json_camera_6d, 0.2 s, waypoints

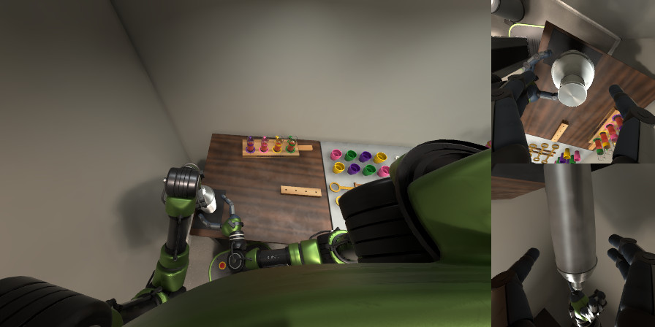R -140 188 780, -73 -59 35, -68 63 -37, 105, tips 0 -61 145, 12 60 147, -12 61 147. L -179 103 696, 0 50 86, -26 -83 49, 112, tips 0 65 146, 12 -64 147, -12 -64 147. Base. Head -15 60. Camera 885, 0 -50 -87
{"right": {"position": [-0.140, 0.188, 0.780], "rotation": [0.002, 0.504, 0.863, -0.683, 0.632, -0.367], "gripper": 0.105, "thumb": [0.000, -0.061, 0.145], "index": [0.012, 0.060, 0.147], "middle": [-0.012, 0.061, 0.147]}, "left": {"position": [-0.179, 0.103, 0.696], "rotation": [-0.965, 0.229, -0.130, -0.263, -0.834, 0.485], "gripper": 0.112, "thumb": [0.000, 0.065, 0.146], "index": [0.012, -0.064, 0.147], "middle": [-0.012, -0.064, 0.147]}, "base": [0.000, 0.000, 0.000], "head": [-0.269, 1.047]}

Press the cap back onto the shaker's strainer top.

{"right": {"position": [-0.098, 0.220, 0.759], "rotation": [0.001, 0.502, 0.865, -0.682, 0.633, -0.366], "gripper": 0.105, "thumb": [0.000, -0.061, 0.145], "index": [0.012, 0.061, 0.147], "middle": [-0.012, 0.060, 0.147]}, "left": {"position": [-0.178, 0.103, 0.696], "rotation": [-0.965, 0.229, -0.130, -0.263, -0.834, 0.485], "gripper": 0.111, "thumb": [0.000, 0.064, 0.145], "index": [0.012, -0.064, 0.146], "middle": [-0.012, -0.064, 0.146]}, "base": [0.000, 0.000, 0.000], "head": [-0.268, 1.047]}
